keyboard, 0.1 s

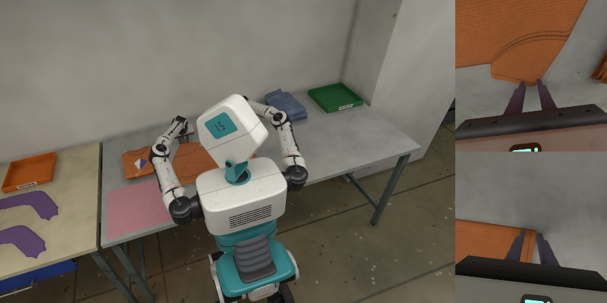R 9 1117 1370, -3 99 10, 95 0 31, 34. L -358 1116 1347, -14 88 44, -95 0 -30, 32. Base. Camera 1936, -5 67 74, 100 8 0

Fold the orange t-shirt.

R> f1
